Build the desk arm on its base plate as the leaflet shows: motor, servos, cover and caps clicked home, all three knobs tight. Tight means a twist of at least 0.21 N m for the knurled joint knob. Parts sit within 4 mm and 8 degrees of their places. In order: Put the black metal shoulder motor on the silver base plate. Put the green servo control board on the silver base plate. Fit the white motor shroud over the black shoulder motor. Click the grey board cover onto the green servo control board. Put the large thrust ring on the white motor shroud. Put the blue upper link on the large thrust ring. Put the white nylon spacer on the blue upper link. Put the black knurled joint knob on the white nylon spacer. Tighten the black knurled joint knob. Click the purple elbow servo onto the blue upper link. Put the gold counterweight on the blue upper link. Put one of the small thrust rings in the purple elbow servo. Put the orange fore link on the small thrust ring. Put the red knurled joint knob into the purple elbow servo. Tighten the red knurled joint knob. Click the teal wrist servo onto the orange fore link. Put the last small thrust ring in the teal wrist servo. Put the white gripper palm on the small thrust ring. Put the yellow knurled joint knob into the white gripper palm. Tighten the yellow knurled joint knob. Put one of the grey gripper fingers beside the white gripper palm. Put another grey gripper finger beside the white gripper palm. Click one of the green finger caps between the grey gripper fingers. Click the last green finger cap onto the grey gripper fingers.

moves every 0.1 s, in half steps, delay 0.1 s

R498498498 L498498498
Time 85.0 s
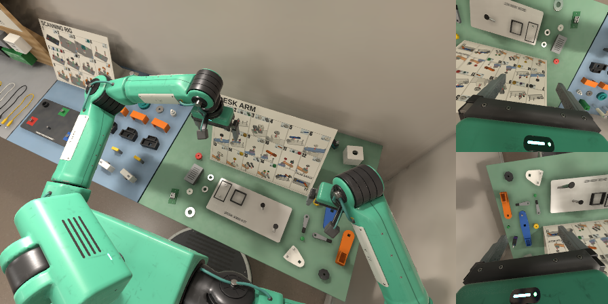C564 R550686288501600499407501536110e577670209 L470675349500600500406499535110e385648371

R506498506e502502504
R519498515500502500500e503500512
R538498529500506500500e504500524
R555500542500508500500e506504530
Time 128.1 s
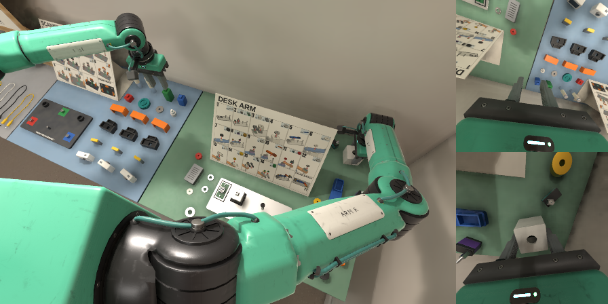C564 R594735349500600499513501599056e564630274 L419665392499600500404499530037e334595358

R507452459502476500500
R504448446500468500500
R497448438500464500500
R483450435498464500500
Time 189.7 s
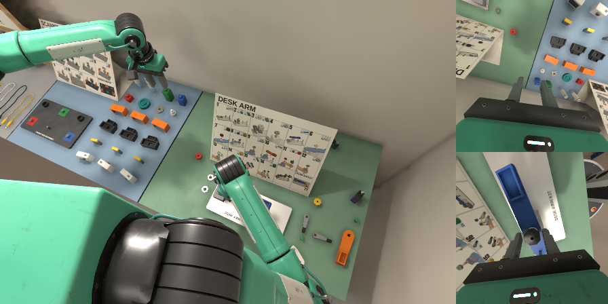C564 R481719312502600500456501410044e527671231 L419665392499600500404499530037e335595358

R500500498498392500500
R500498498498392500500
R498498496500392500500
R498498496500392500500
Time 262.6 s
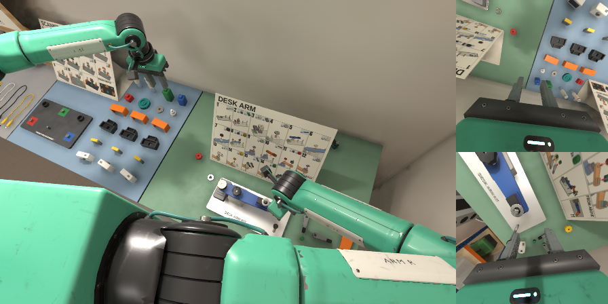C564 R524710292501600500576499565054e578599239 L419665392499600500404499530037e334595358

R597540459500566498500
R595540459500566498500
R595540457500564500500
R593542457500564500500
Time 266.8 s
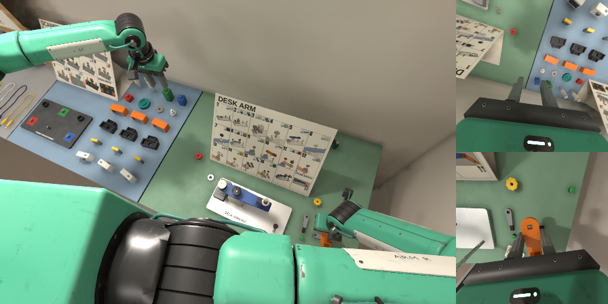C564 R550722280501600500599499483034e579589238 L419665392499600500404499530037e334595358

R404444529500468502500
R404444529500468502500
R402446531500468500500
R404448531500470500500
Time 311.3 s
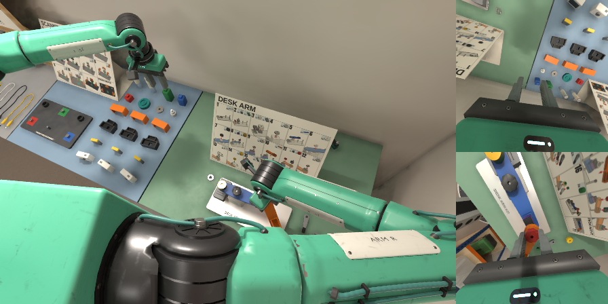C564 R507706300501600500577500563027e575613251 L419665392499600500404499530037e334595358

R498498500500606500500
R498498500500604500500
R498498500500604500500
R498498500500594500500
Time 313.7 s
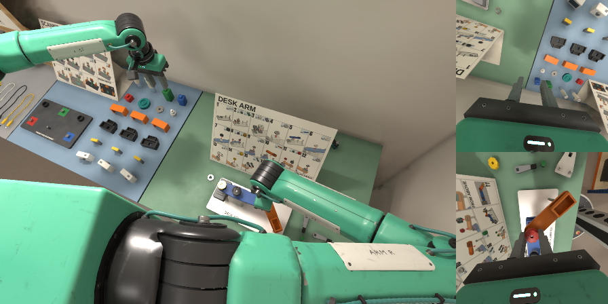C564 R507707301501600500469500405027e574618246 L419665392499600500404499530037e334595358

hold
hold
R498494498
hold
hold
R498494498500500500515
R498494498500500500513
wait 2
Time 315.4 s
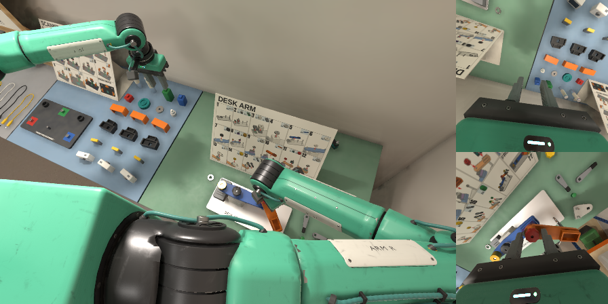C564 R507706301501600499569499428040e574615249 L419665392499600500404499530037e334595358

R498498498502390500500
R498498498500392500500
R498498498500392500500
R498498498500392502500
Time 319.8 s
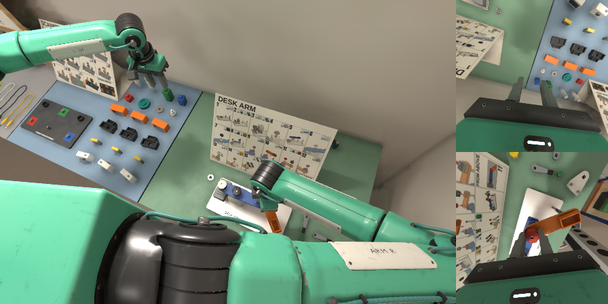C564 R507706300501600499496499400028e574617247 L419665392499600500404499529037e334595358

R498498502502524500506
hold
hold
hold
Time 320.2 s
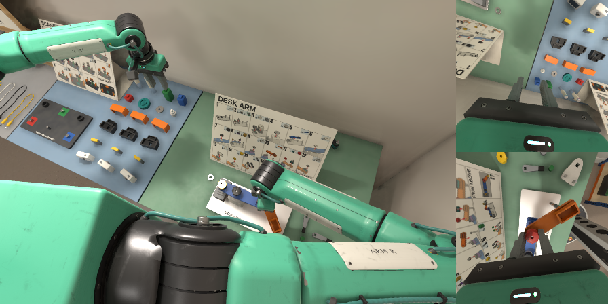C564 R507706300501600500485500401028e574617247 L419665392499600500404499530037e335595358

hold
R498498498500500500500
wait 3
R498498498500500500515
R498498498500500500511
hold
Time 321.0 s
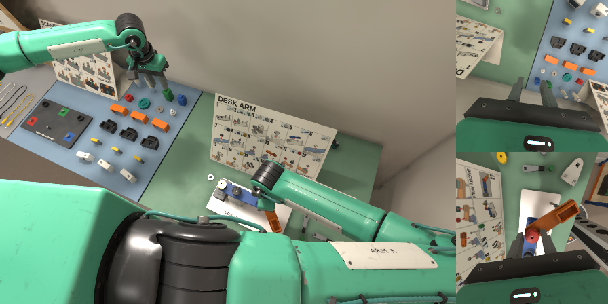C564 R507706300501600500485500401039e574617246 L419665392499600500404499530037e334595358

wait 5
R498500498
hold
hold
hold
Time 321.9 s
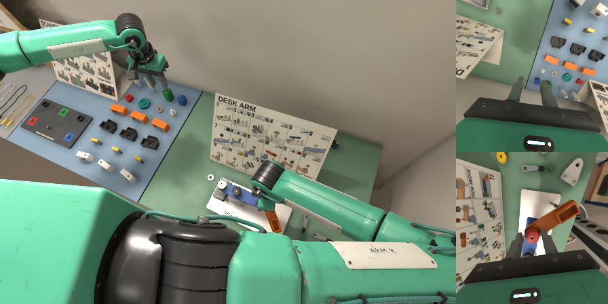C564 R507707300501600500485500401039e574617246 L419665392499600500404499530037e334595358

R496498500502488500500
R494498500502476500500
R494498500500466500500
R496500498500462498500
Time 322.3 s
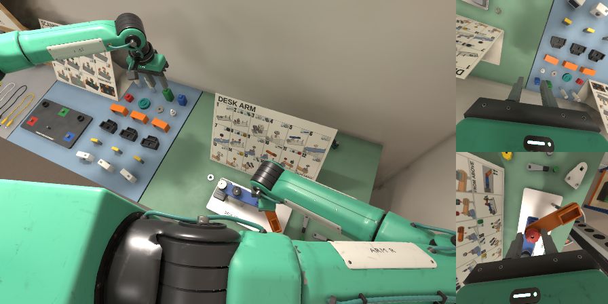C564 R506707300500600500500500400039e574617247 L419665392499600500404499530037e334595358

R498500498500474498500
hold
hold
R498498498500500500461
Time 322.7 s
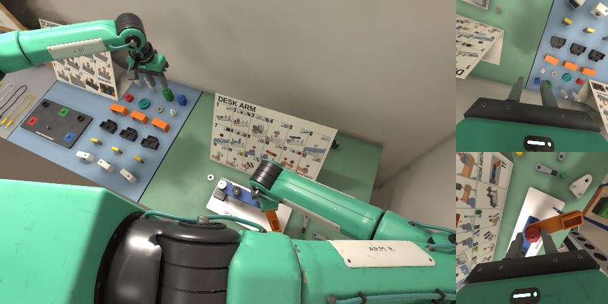C564 R506707300501600500512500401039e574617247 L419665392499600500404499530037e334595358

hold
hold
hold
R498498498500502500500
R498498498502512500500
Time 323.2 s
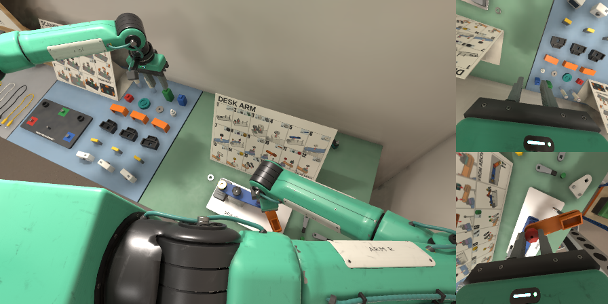C564 R506707300501600500512500401026e574617247 L419665392499600500404499530037e335595358

R498498498500522500500
R498498500500520500500
hold
hold
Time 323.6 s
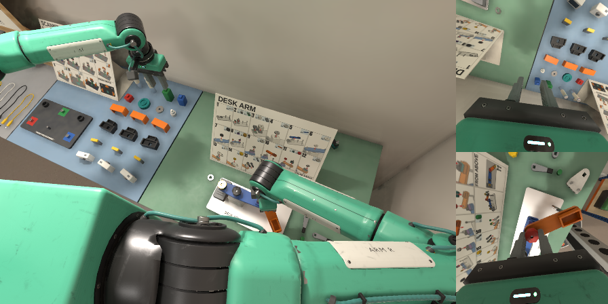C564 R506707300501600500503500400026e574618247 L419665392499600500404499530037e334595358

R498498498502500500500
R496498496502498500500
hold
hold
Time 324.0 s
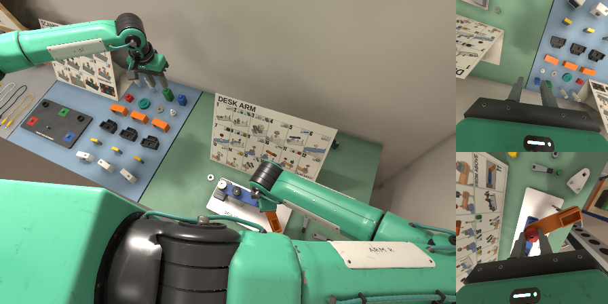C564 R506707300501600500503500400026e574617247 L419665392499600500404499530037e335595358

hold
R496498496500502500500
R496498494500504500500
hold
hold
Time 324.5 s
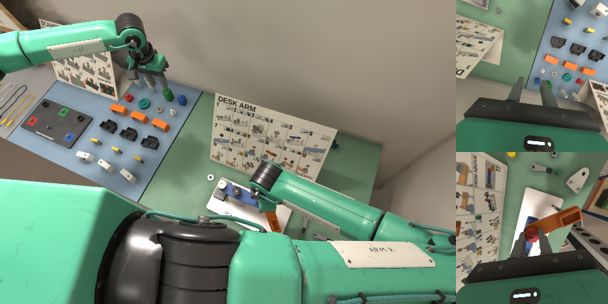C564 R506707300501600500501500400026e574618247 L419665392499600500404499530037e334595358

hold
R496498498500500500519
hold
R498498498
hold
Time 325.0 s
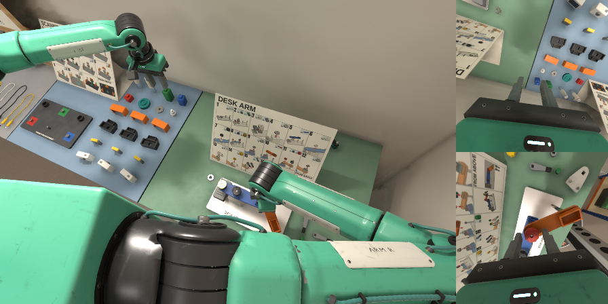C564 R506707300501600500501500400045e574618247 L419665392499600500404499530037e334595358

R500498498500478500500
R498498498500440500500
R498498498500410500500
R498498498500400500500
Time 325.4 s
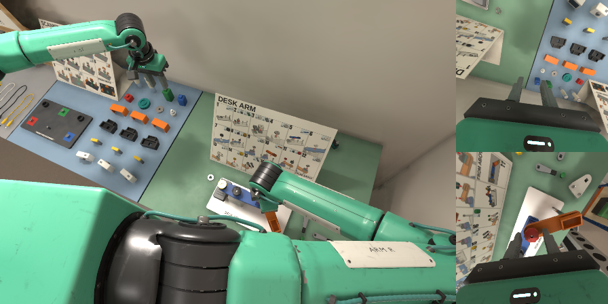C564 R506707300501600500529500404045e574617247 L419665392499600500404499530037e335595358

R498498498500400500500
R498498498500400500500e503490514
R498498498500398500500
R498498498500398500500
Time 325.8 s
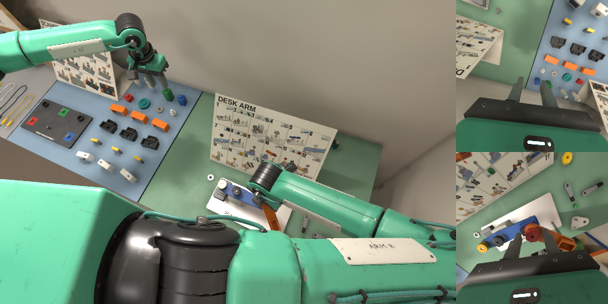C564 R506707300501600500585499448045e575615250 L419665392499600500404499530037e334595358

R498498498500398500500
R498498498500398500500
R498498498500422500500
R498498498500460500500
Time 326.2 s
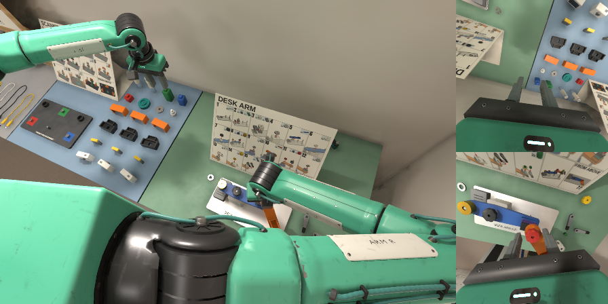C564 R506707300501600500598499518045e575614251 L419665392499600500404499530037e335595358

hold
hold
R500506498502500500500
R500512498
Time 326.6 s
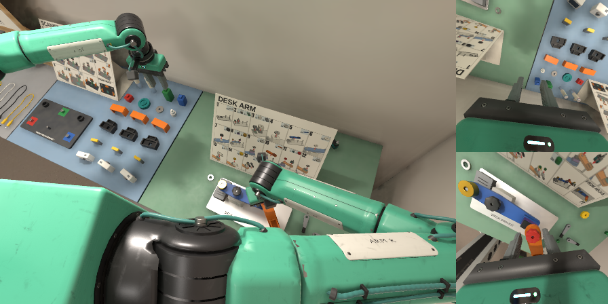C564 R506707300501600500596499527045e575614251 L419665392499600500404499530037e334595358

R500514498502500500500
R498512500
hold
hold
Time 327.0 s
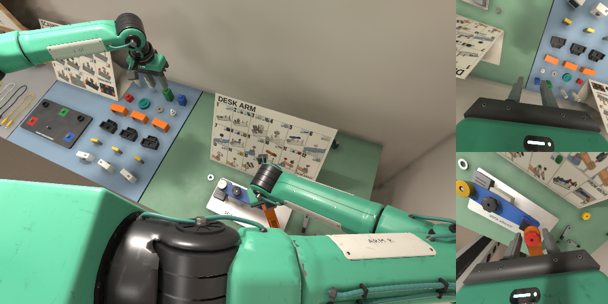C564 R506710300501600501596499528045e574615251 L419665392499600500404499530037e334595358

hold
R500498498500500500460
R500498498500500500460
R498498498500500500460
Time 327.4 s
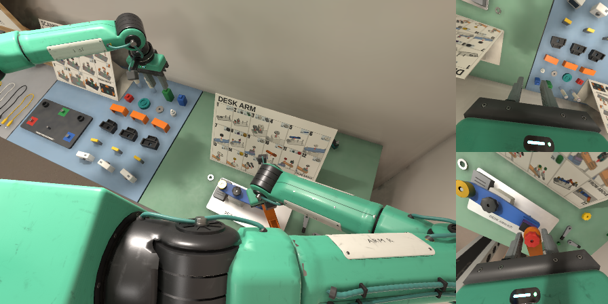C564 R506710300501600501596499528035e574615251 L419665392499600500404499530037e334595358

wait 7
R498498498500496500500
R498498498500492500500
R498498498500492500500
hold
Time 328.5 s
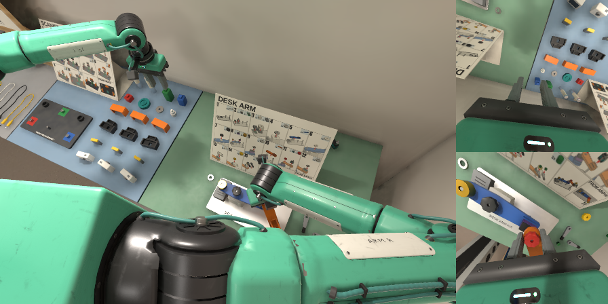C564 R506710300501600501595499530035e574615251 L419665392499600500404499530037e334595358

hold
R498498496500494500500
R498498496500492500500
R498498496500492500500
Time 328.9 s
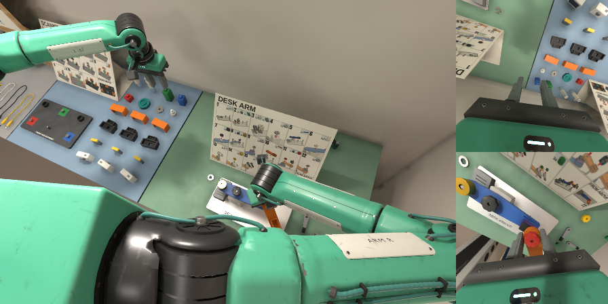C564 R506710300501600501595499532035e575615251 L419665392499600500404499530037e334595358

hold
hold
R498498496500498500500
R498498496500500500500
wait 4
R496498496500502500500
hold
hold
R498498496
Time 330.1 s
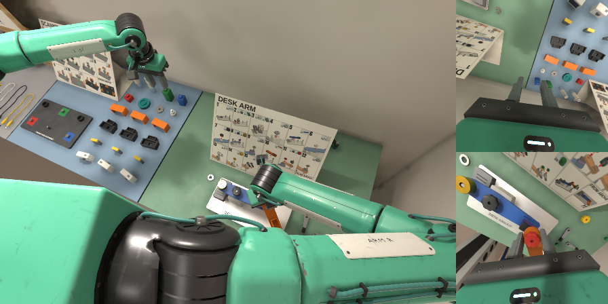C564 R506710300501600501595499532035e574615251 L419665392499600500404499530037e334595358

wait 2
R498498496500500500514
R498498496500500500510
R498498498
hold
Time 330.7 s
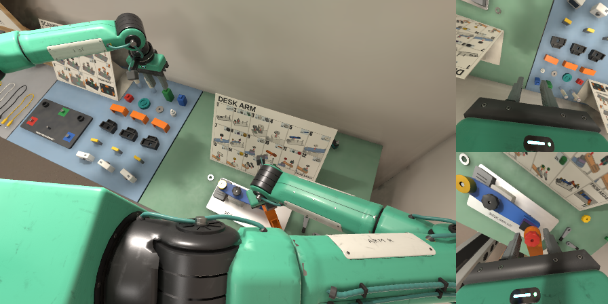C564 R506710299500600501595499532045e575615250 L419665392499600500404499530037e334595358

R498494500
R498484500
R500472500
R502462500
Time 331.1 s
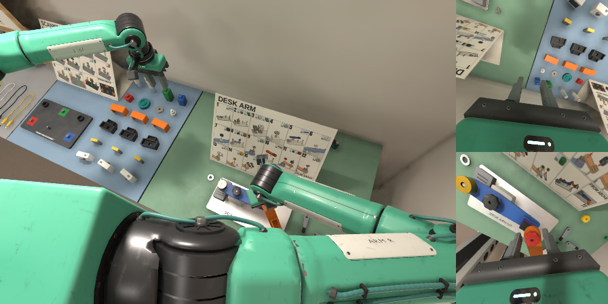C564 R506708300500600501595499532045e575613250 L419665392499600500404499530037e335595358

R508458501502500500489
R518458503502498500500
R537464507504496502500
R555472516506496502500
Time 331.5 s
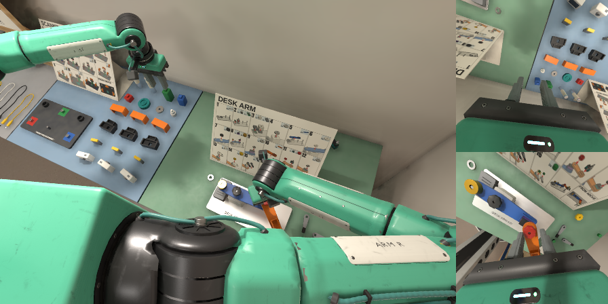C564 R509700301500600502594499533034e577605247 L419665392499600500404499530037e334595358

R576480525508496503500
R589486532510494503500
R595490537512494503500
R599492539514494505500
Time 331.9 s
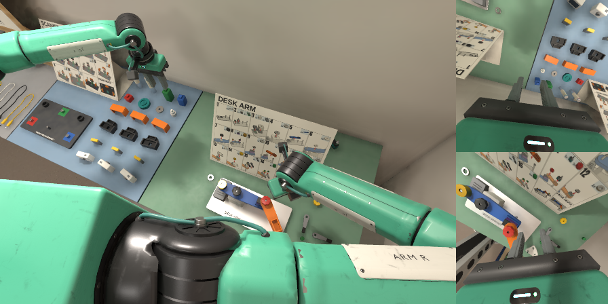C564 R526696306498600508593499537034e579591241 L419665392499600500404499530037e334595358

R599494539512494505500
R601498541512496505500
R601502543510496503500
R599508541510496503500
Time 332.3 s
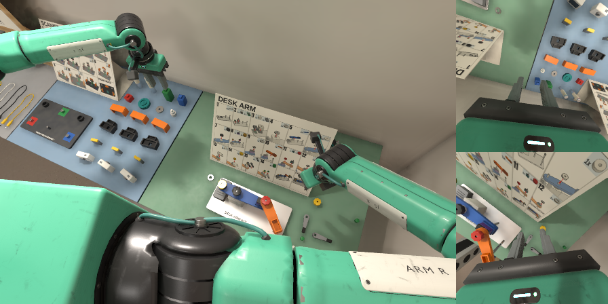C564 R548696315493598516592500540034e579585237 L419665392499600500404499530037e334595358

R596514545510496503500
R590520550510498503500
R582524558512498503500
R573528567514498505500
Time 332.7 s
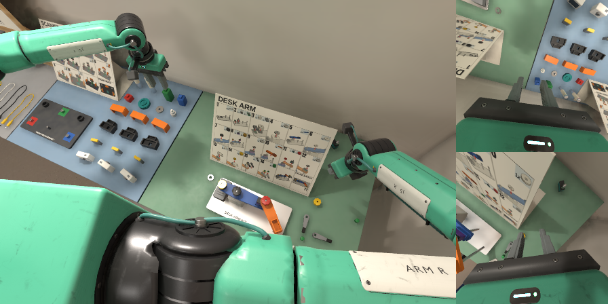C564 R568700325489597523591500542034e579590240 L419665392499600500404499530037e334595358

R560534574517498507500
R546540581517500507500e492574549
R530544584516500505500e488578561
R515550589514500505500
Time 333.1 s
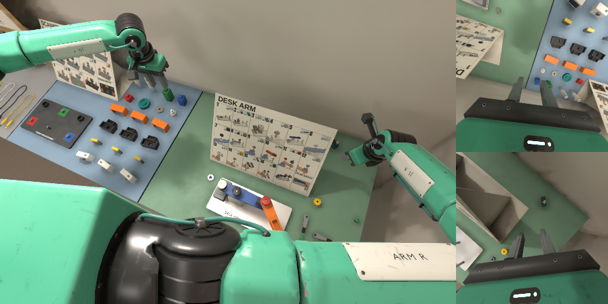C564 R580708342484593533590500543034e577604250 L419665392499600500404499530037e334595358

R500556586510500503500
R490560581506500502500
R485554567504500500500
R484544549502500500500
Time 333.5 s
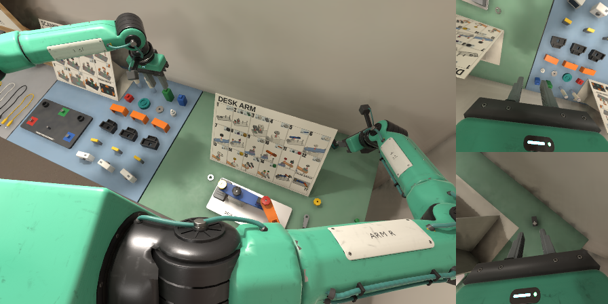C564 R581720359481590539590500543034e571620263 L419665392499600500404499530037e334595358

R488528527
R493510511
hold
hold
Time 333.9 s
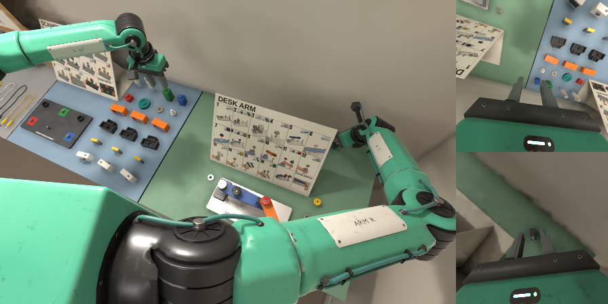C564 R579726365481590539590500543034e569625267 L419665392499600500404499530037e334595358

hold
R496520498
R494540500
R494548498500502500500
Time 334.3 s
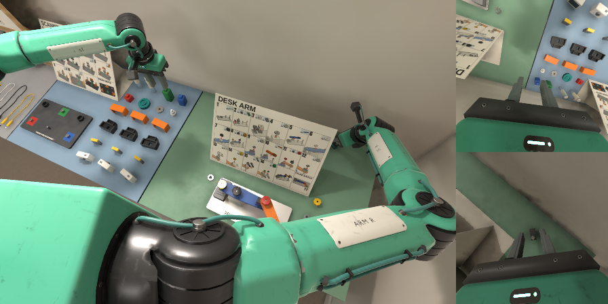C564 R579729365481590539590500543034e567628269 L419665392499600500404499529037e334595358

R498542498
R498536496
R498528498
R498514498
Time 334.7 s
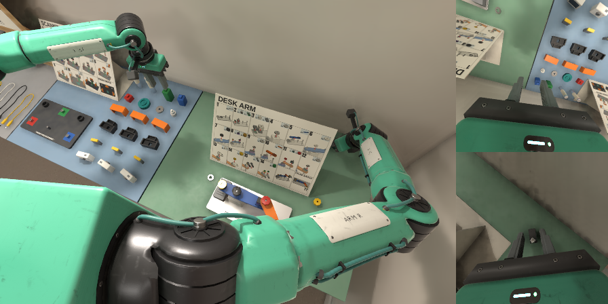C564 R578738365481590539590500543034e563633272 L419665392499600500404499530037e334595358

hold
hold
R498496498502500498466
hold
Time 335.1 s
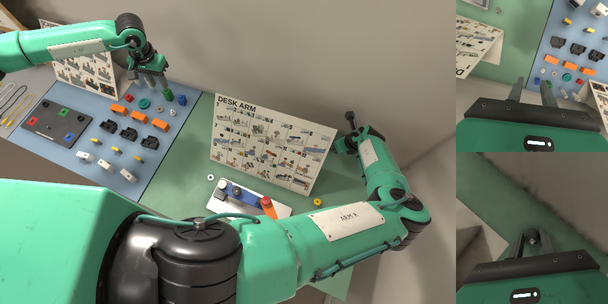C564 R578739365482590540590500543034e563634272 L419665392499600500404499530037e334595358

R498498498500500500500
hold
hold
hold
R500486494
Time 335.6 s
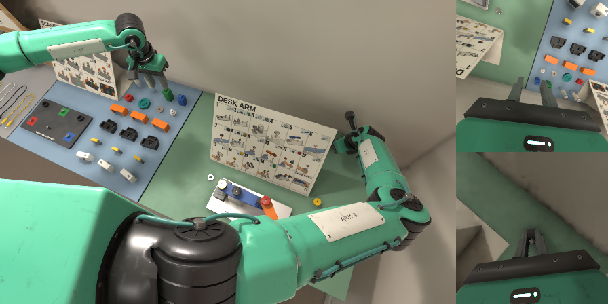C564 R578739365481590540590500543015e563634272 L419665392499600500404499530037e334595358

R501472488
R506450471
R509434457
R514422439500498500500
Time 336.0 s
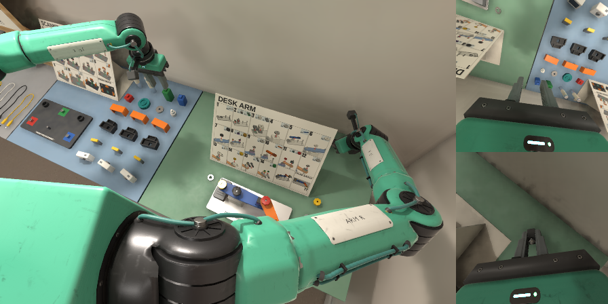C564 R579733361482590540591499542015e569626265 L419665392499600500404499530037e334595358

R511418427
R504418421500498502500
R494420420500496502500
R478424419
